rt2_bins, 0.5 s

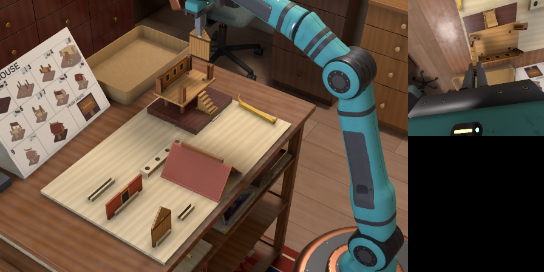R 789 -64 1128, 0 0 -100, -1 100 0, 5. Base. Camera -159 1347 2116, 42 -64 -64, -83 -56 2

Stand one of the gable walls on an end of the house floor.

0 128 128 125 128 128 128 254 128 128 128
